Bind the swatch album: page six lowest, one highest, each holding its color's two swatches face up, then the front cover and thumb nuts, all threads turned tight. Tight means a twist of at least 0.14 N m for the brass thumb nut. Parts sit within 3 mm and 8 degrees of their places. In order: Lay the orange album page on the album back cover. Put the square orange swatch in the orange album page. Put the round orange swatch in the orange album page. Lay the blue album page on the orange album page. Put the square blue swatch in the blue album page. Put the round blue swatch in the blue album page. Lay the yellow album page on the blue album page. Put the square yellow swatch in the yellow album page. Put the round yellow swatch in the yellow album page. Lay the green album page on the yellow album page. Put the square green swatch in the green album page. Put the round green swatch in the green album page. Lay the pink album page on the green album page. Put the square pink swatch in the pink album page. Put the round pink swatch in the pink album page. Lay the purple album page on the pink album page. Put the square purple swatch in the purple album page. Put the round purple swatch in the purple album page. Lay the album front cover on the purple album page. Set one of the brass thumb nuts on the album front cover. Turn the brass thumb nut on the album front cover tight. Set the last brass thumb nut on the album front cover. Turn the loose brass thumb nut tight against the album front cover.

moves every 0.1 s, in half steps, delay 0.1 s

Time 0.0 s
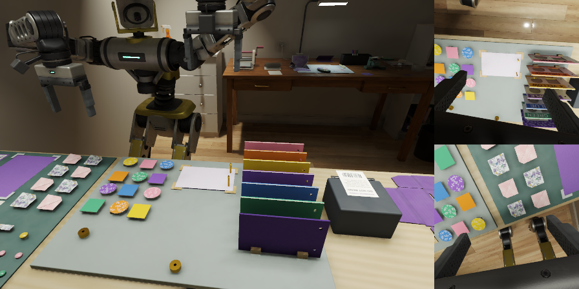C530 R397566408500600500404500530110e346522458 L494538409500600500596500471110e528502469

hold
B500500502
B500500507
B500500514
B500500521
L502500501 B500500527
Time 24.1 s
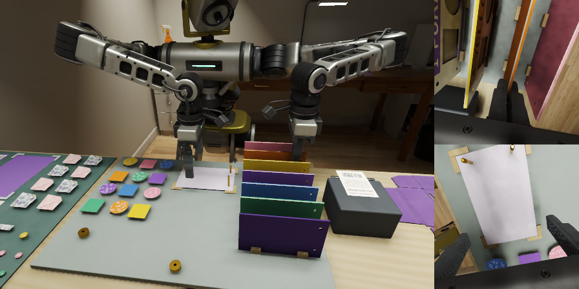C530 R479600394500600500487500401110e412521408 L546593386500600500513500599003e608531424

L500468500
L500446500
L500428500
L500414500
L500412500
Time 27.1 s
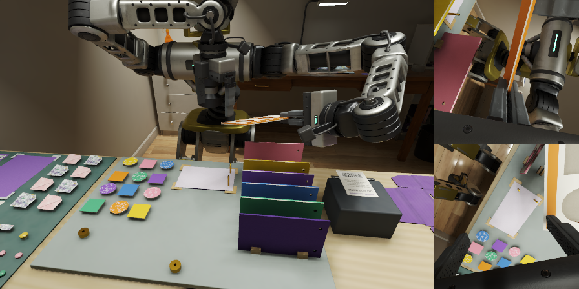C530 R494562403500600500561500421110e422508411 L530563393448524582494403525003e596531407

L403498540531488510500e492530485
L404500538530488508500e485528480
L415504535527488508500
L439506526515492505500
L462504515
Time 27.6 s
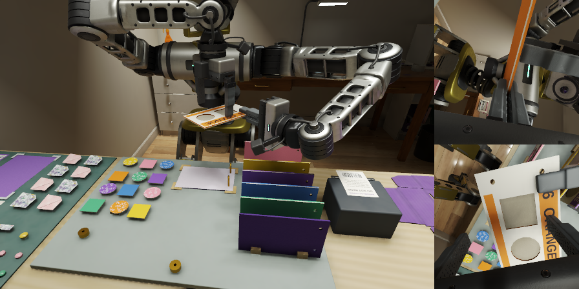C530 R494562403500600500561500421110e422508412 L507564403439500579500400500003e592537402

L481502507
hold
hold
hold
hold
R498508499
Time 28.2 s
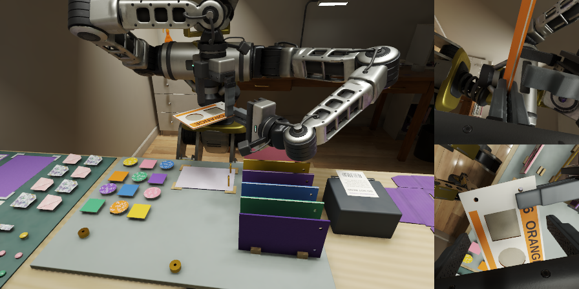C530 R494562403500600500561500421110e422508412 L504564404439500579500400500003e591538401

R498516499
R500514500498502499500
R500508500e496496503
R500504500e496496503
Re497498501
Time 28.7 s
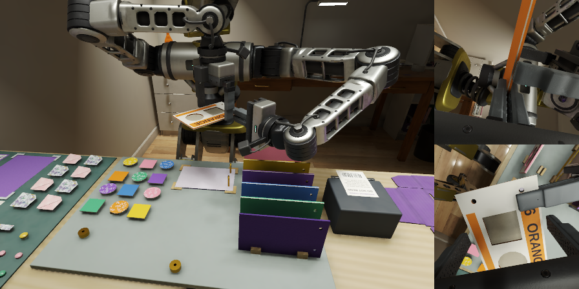C530 R493565403500600499560499420110e422508411 L504564404439500579500400500003e591538401

hold
R500500500501500498476
hold
hold
hold
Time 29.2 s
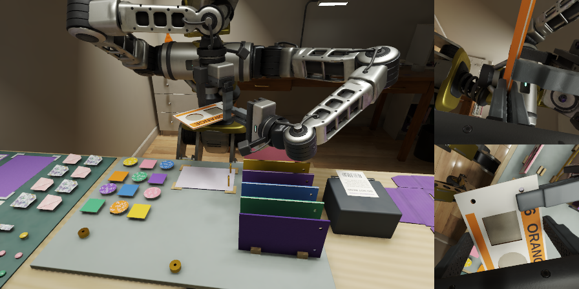C530 R494565403501600500560499420099e421509411 L504564404439500579500400500003e591538401

hold
hold
L500500500500500500519
hold
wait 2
R498500504 L515500483
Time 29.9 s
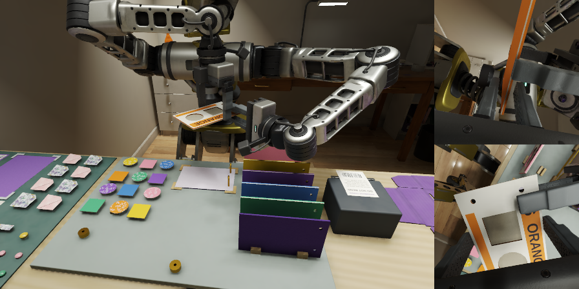C530 R493565403501600500560499420099e421509411 L505564404439500579500400500022e591538401

R495500506 L540500448
R490510502500504500500 L555500440496502498500
R486528491500514500500 L552498465490504497500e503490504
R483546481499526502500 L546498487480508495500
R479560474499534502500 L546498491470512492500
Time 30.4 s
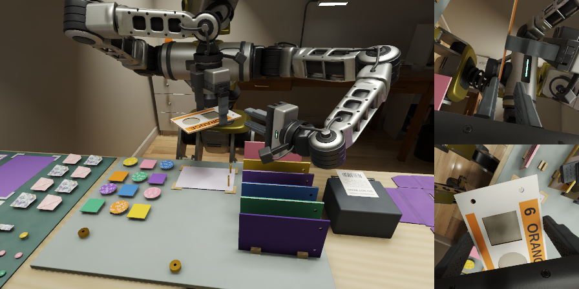C530 R490572401500600499549499413099e419511411 L518564394442511581497401511022e592536402

R477570469500538500500e486522491 L547500489467514491500
R480572468500538500500e491524491 L550500488465514490500
R494572475500538500500e506526487 L550498488465514490500
R512572479500538500500e523528484 L550498488467514491500
R521568484500538500500e532526484 L551500487467514491500
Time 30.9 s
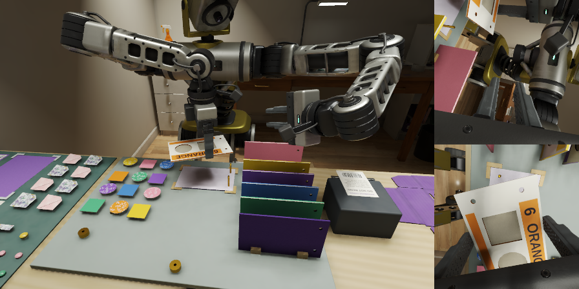C530 R489593393500600500514500401099e419518407 L532564390455542579492410543022e595531406

R520558490500538500500 L551500487465514490500
R513542495500534500500 L546498487465516490500
R504526500500530500500 L544500488465516490500
R500512500500520500500 L535502488469512490500
R500504500500508500500 L524500492477508493500
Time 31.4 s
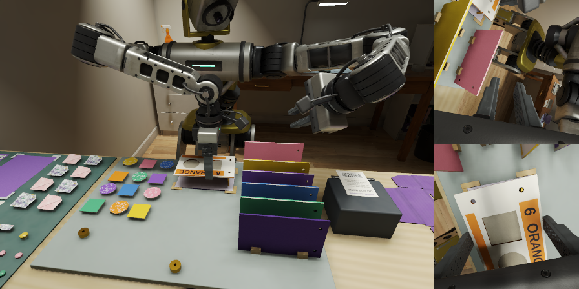C530 R491601392500600500487500401099e424522405 L543564387469569566492429570022e598527411

L513500495487506496500
L505500498495504497500
hold
hold
R500504500
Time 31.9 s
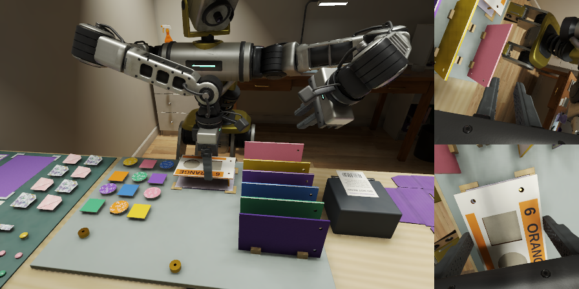C530 R491601392500600500487500401099e424522405 L545564386472572564493432573022e599527412

R499510502
R499516502
R500520500
R501524498
R500526500
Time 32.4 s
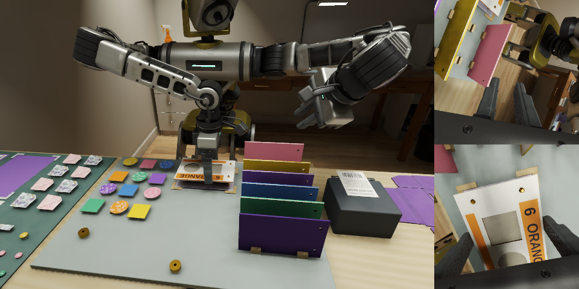C530 R491606393500600500487500401099e425525404 L545564386472572564493432573022e599527412

R500524500
R500518500
R500512500
R500508500
hold
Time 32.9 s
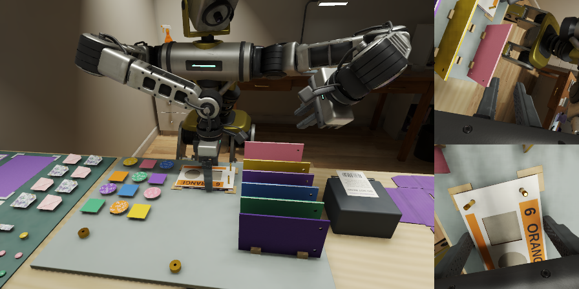C530 R491610393500600500487500401099e425527404 L545564386472572564493432573022e599527412

hold
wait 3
R500500500501500498510
R500500500501500498509
hold
hold
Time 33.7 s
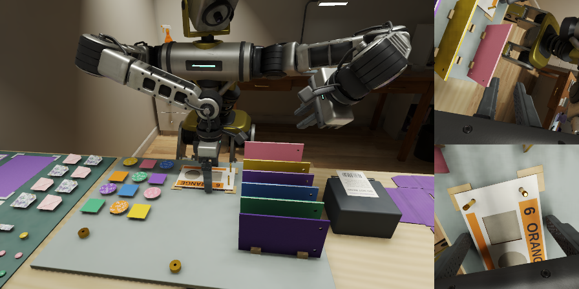C530 R491610393500600500487500401108e425528404 L545564386472572564493432573022e599527412

R500496500 L500504491494502499500
R500488500e501486503 L498514472482506496500e487486490
R496480500 L496522452472510493500
R489476499 L494528437469514492500
R478478500500494500500 L493530430467514491500
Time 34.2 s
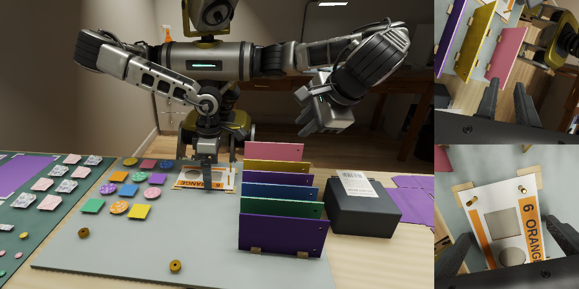C530 R489606392500600500488500401108e424525404 L544569375481585549497449586022e595524408

R460484501500480500500 L492530428465514490500
R448490502500470500460 L492530428463514489500
R445496500500464500460 L492532428463514489500
R443500499499462502460 L494536437464514492500e485494489
R444502502499462502483 L497542450464514492500
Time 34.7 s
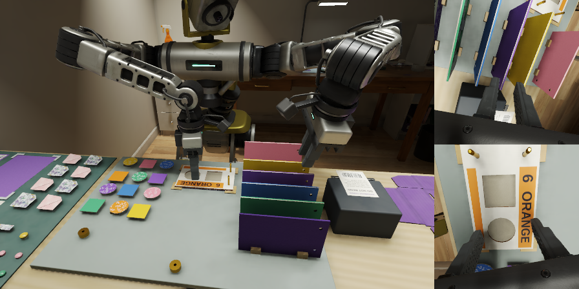C530 R475604393500600500519500402052e410524408 L542578356494598519506481598022e589523403

R444500502500462500500e448498520 L498538466467512491500
R444500502500462500500e449498522 L500530482470510492500
R443500499500462500500e450498525 L502518492478508494500
R444500502502462501500e450504525 L502506496490504497500
R444500502502462501500e450508527
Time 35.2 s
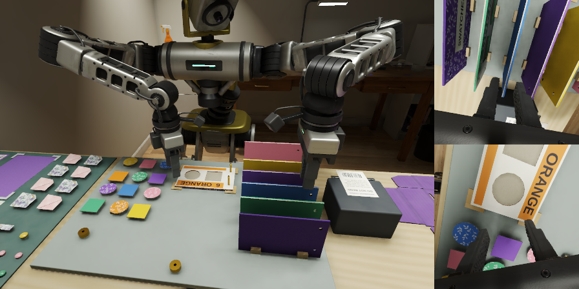C530 R459604393500600500553500415052e396524414 L542584352500600500513500599022e591524404

R444500502500462500500e452504530
R444500502500460500500
R443500499499460502500
R443500499499462502500
R444500502500462500500
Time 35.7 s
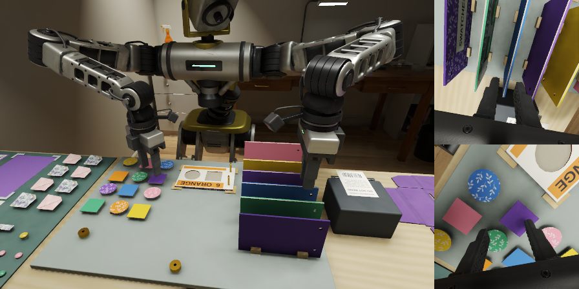C530 R443604394500600500580500440052e383526423 L542584352500600500513500599022e591524405

R444500502500462500500
R444500502500462500500
R445500500500462500500e469504538
R445502500500460500500e470500539
R449506500499462502500e476508533
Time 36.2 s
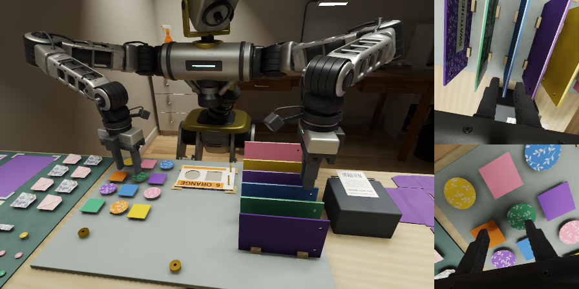C530 R428605394501600500596499473052e373528435 L542584352500600500513500599022e591524405

R460514501499466502500
R475516501502476501500
R489512499
R496508498500498500500
R500504500
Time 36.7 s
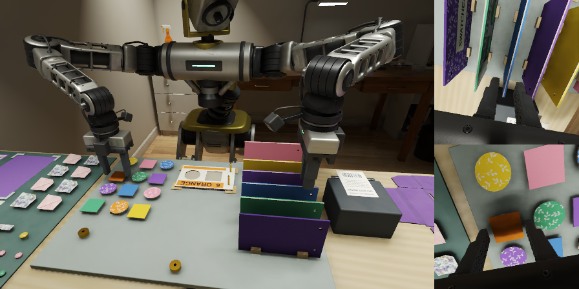C530 R423608394500600500599500487052e370531438 L542584352500600500513500599022e591524404

hold
hold
hold
R500504500 L499514502
R501510498 L499526502
R501510498 L502534501
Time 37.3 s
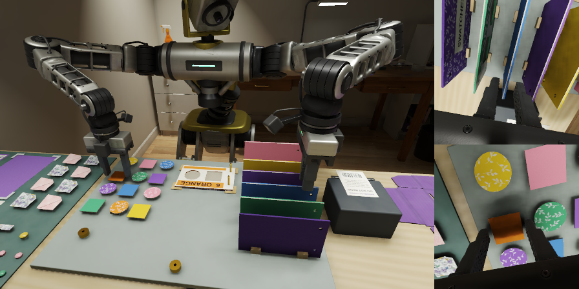C530 R423609394500600500599500487052e370531438 L542587352500600501513499599022e591525404

R500506500 L501536498
R500502500 L500530500
L500520500
L500510500
hold
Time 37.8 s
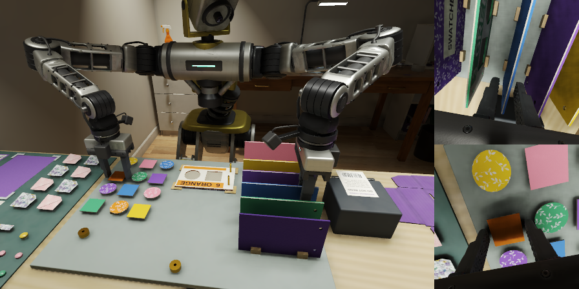C530 R423609394500600500599500487052e370531438 L542593352500600501513499599022e591527403

L500500500
R500500500500500500484 L500500500500500500478
hold
hold
hold
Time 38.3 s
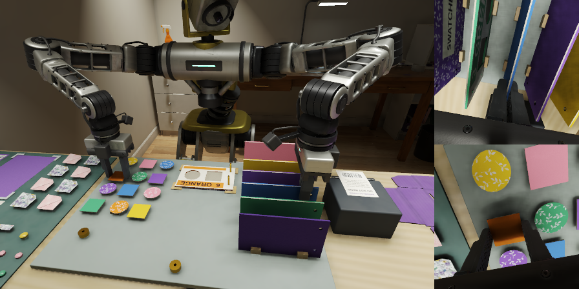C530 R423609394500600500599500487043e370531438 L542593352500600501513499599003e591527403

R500500500500500500492
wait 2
R500492500 L500486500
R503482499 L500468500
R520478501 L500444500e497476505
R544482501 L500426500e497468510
R573488500 L500414500
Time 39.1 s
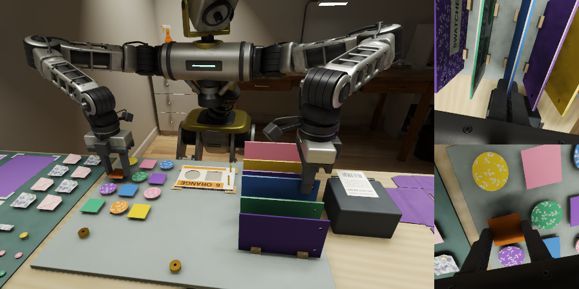C530 R428605394500600500599500487043e372529435 L542582352500600500513500599003e591523405

R594496498e555484435 L500412500
R602500500e569488429 L500428500
R604502501e574492433 L500450500
R604502501e580494439 L500474500
R603500498
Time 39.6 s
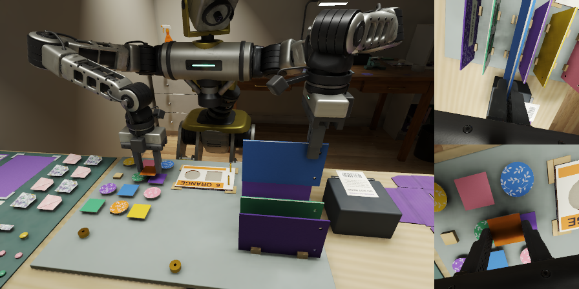C530 R452605394500600500599500487043e391526417 L542565352500600500513500599003e589517406

R602500500
R602502500
R602502500e595504463
R599502501e593504471
R582510499e574512480
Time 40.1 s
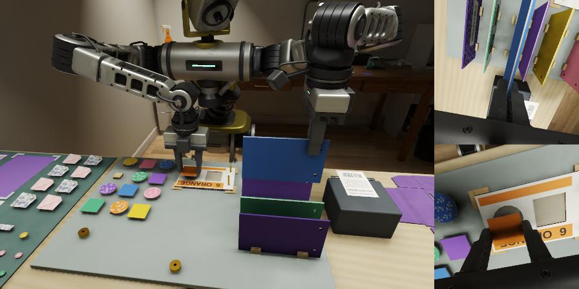C530 R481605394500600501599500487043e416527405 L542565352500600501513500599003e589517406

R560518500e560516486
R531518499
R512514499
R501508498
hold
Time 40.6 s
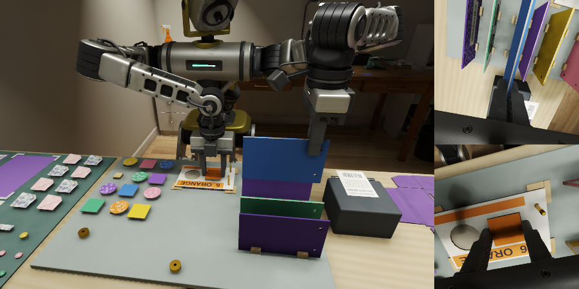C530 R492609393500600500599500487043e425530403 L542565352500600501513500599003e589517406

hold
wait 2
R500498500500500500510
R500498500500500500507
R500500500
hold
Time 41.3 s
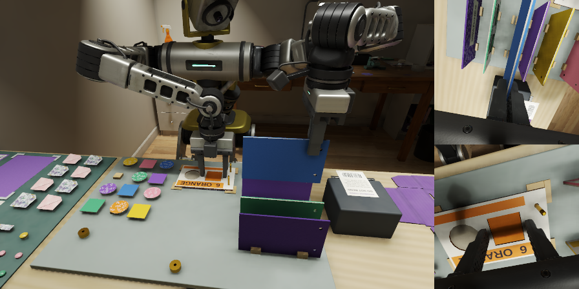C530 R492609393500600500599500487053e425530403 L542565352500600501513499599003e589517406

hold
hold
hold
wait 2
R500492500
R498482499 L501500503502500501500
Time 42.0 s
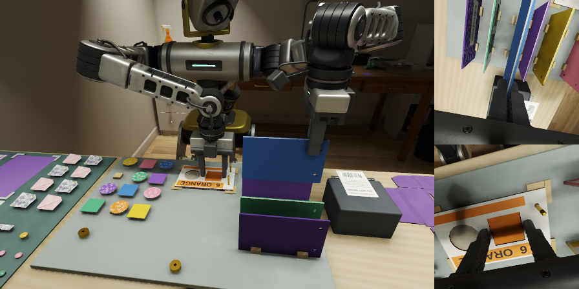C530 R492609394500600500599500487050e425530403 L542565352500600501513499599003e589517406

R493478497500500500503 L502500514512496503500
R485482490500502500500 L501500529522490506500
R470488484500512500500 L504500546530488508500
R459492478500524500500 L506498558533486509500
R454496476500534500500 L506498563535486510500
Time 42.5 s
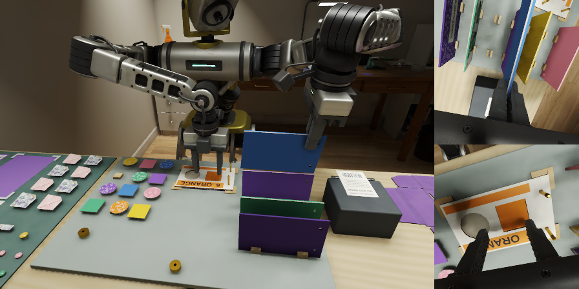C530 R486604390500600500598500478053e418528404 L543565362493598521505479598003e591519407

R452498475500538500500 L505498564535486510500
R452500475500538500500e468488511 L506498563535486510500
R452500475500538500500e468492511 L506496563535486510500
R453500473500538500500e468498511 L505496560535486510500
R453500473500538500500 L505496555535488510500e517512515
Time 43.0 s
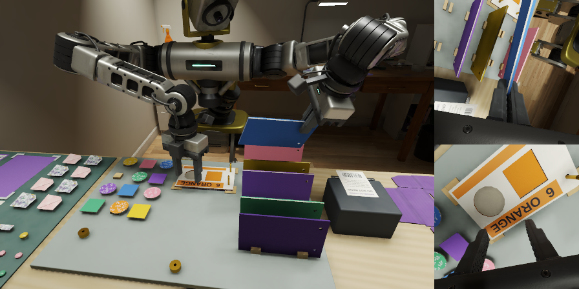C530 R471604382501600500581500441053e408527408 L544564381478582552495445584003e597524411

R453500473499538502500 L504496542531488508500
R452500475499538502500 L501494529526490506500
R452500475500538500500 L499498515516494503500
R453500473500538500500
R452500475500538500500 L500500500
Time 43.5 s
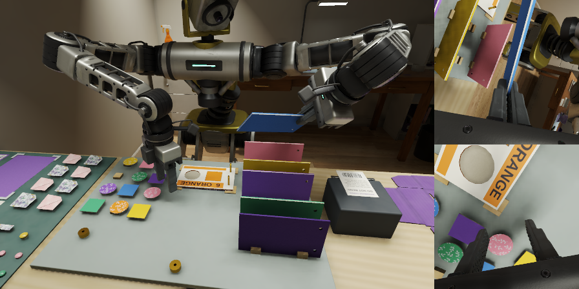C530 R458604375500600500554500416053e400527411 L545564386472572563493432573003e599526412

R452500475500538500500
R452500475500538500500e481496511
R452500475500538500500
R455498474500538500500
R453500473502538501500
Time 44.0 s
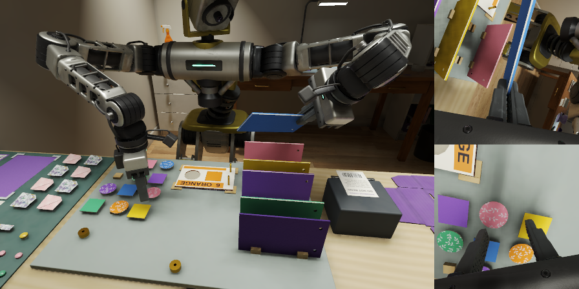C530 R446604369501600500524500403053e394527414 L545564386472572563493433573003e599526412

R452502475500538500500
R454504476500538500500
R463510480499536502500
R474516485499530502500e497504501
R486514491500516500500e504500497
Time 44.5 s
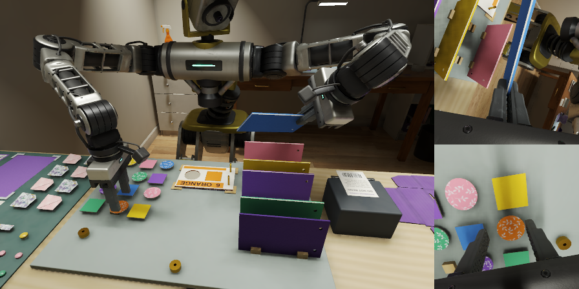C530 R435606363500600500489500401053e391529416 L545564386472572563493433574003e599526412

R495510496
hold
hold
hold
R499506502
R500510500
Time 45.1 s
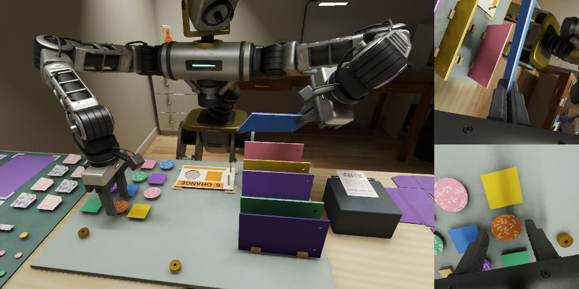C530 R435608363500600500488500401053e392529416 L545564386472572563493433574003e599526412

R500510500
R500506500
hold
hold
R500500500500500500482
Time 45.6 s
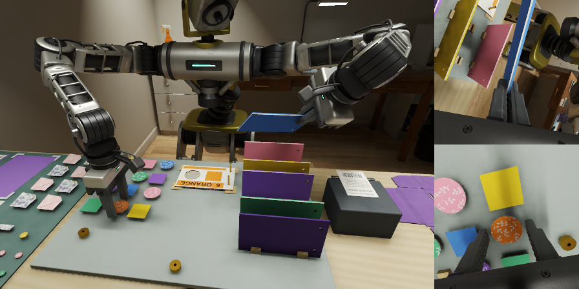C530 R434609363500600500488500401053e392530415 L545564386472572563493433574003e599526412

hold
hold
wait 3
R500492500
R503482504
R516478512
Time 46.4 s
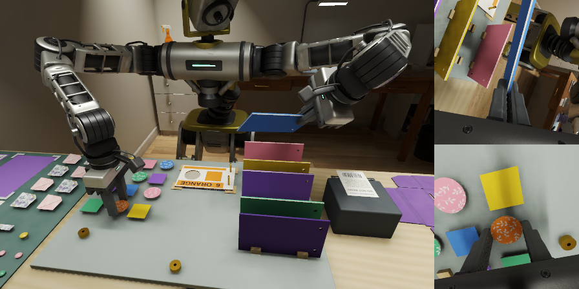C530 R435608363500600500488500401043e391529416 L545564386472572563493433574003e599526412

R531480524
R552488540
R568498552
R574502558e528482489
R575500560
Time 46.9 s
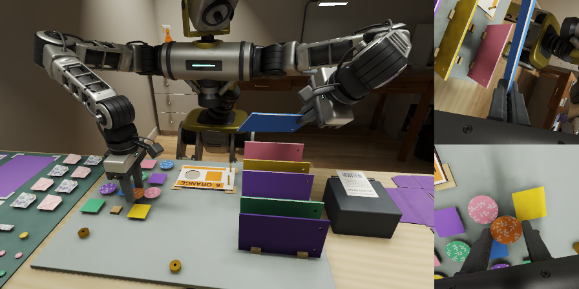C530 R448605373500600500488500401043e395525415 L545564386472572563493433573003e599526412

R575500560
R574502558
R574502558
R573504557e551488482
R560512546e550490484
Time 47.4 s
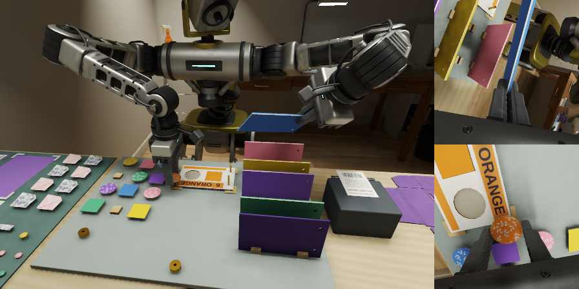C530 R469605389500600500488500401043e407522410 L545564386472572563493433574003e599526412

R542518533e537502487
R522518519
R507514508
hold
hold
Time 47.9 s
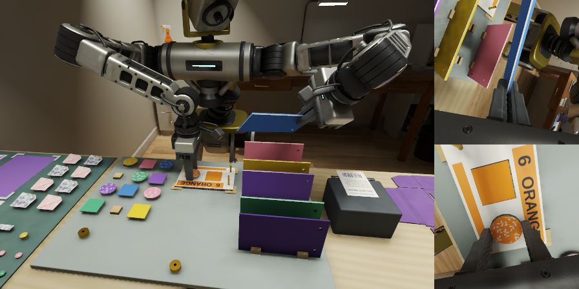C530 R476609395500600500488500401043e413523407 L545564386472572563493433574003e599526412

R501500498
hold
R500500500
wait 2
R500500500500500500510
R500500500500500500507
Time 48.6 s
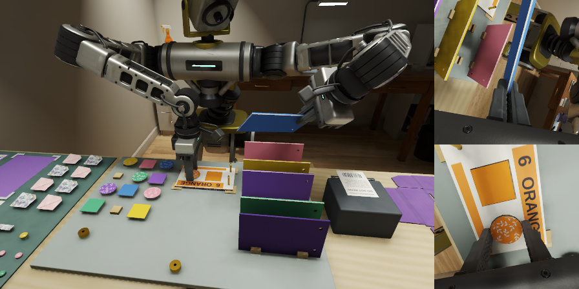C530 R476609395500600500488500401053e413523407 L545564386472572563493433574003e599526412

hold
hold
hold
hold
R500486500 L499500502513496504500
R500468500500498500540 L496500505527490508500
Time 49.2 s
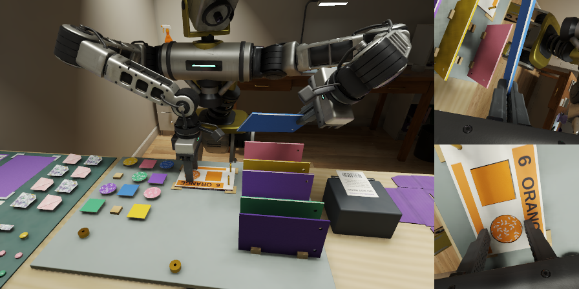C530 R476607395500600500488500401050e413522408 L544564386469567567492427568003e599526412

R500442500500488500540 L493500505531488508500
R500418504500480500540 L488500507530488508500
R499404506500472500529e484456524 L485500508529488509500
R500402504500464500500e489458523 L482500509529488509500
R501400503500462500500e490464522 L475498510530488508500
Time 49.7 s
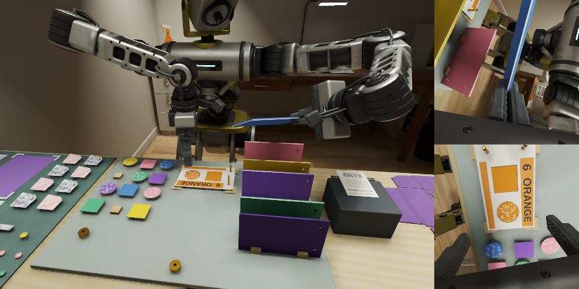C530 R477583396500600500513500401110e409513413 L540564389456543579492411544003e598530409

R500400504500462500500e492468521 L466498515530488508500
R501400507500460500500e498470519 L447500523529488509500
R507404508500462500500e506472516 L427498532529488509500
R532424513500462500500 L411498537530488508500
R557450520501462503500 L403500540530488508500e484510482
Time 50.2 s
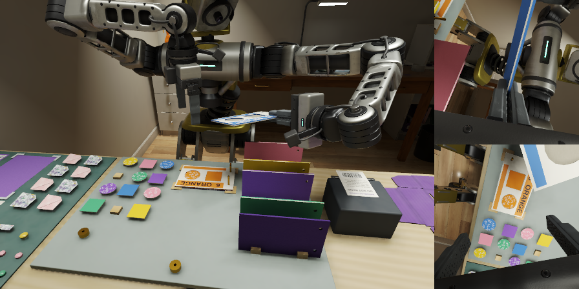C530 R481559399501600500548499412110e410505417 L522563397445516582496401516003e596534406

R569486522501468503500 L407502538531486510500e483510481
R566514520500476500500 L417504534527488508500
R545524513499486497500 L437504525516492503500
R522522506 L459504516
R507512503500500500500 L480502508
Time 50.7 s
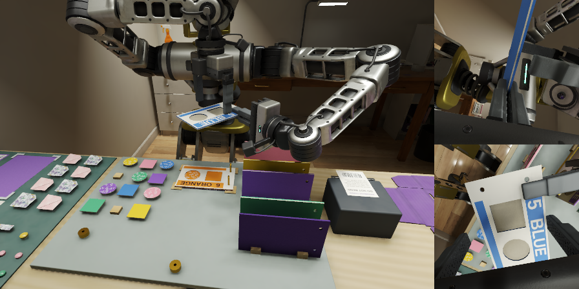C530 R493561403500600500561500421110e422505413 L505564404439500579499400500003e591537401

R502504501 L496500503499500502500
hold
hold
hold
R500508500
R502514501
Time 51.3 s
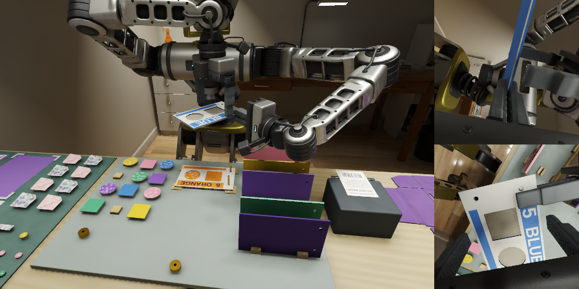C530 R494562403500600500561500421110e422505413 L504564404439500579500400500003e591537401

R502514501
R500510500
hold
hold
R500500500501502498476
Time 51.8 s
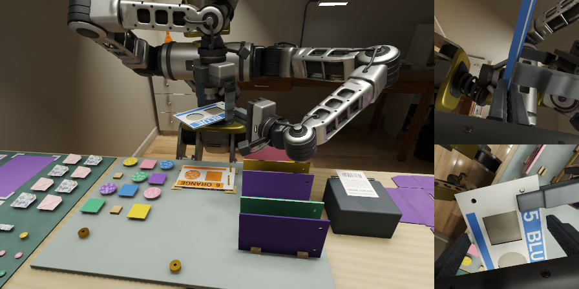C530 R494565403500600500561500421110e422506413 L504564404439500579500400500003e591537401

hold
R500500500500500500500
hold
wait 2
L500500500500500500519
hold
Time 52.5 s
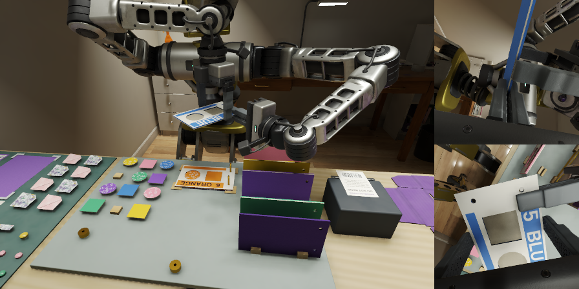C530 R494565403501600500561500421099e422506413 L504564404439500579500400500020e591537401

hold
hold
R498500504 L514500480
R494500508 L540500448
R490510502500506500500e491494505 L554500442496502498500
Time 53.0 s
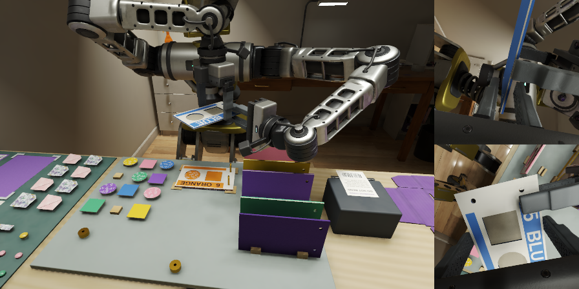C530 R493565404500600500561500421099e421506413 L508564399439500579500400500022e591538401

R487528490500516500500 L550498464488504497500
R483546481500526500500 L547498485480508495500
R477560474500532500500 L546498491473512492500e506476510
R477568469500536500500 L547498489467514491500e506468512
R480572468500538500500 L550500488465514490500e507474512
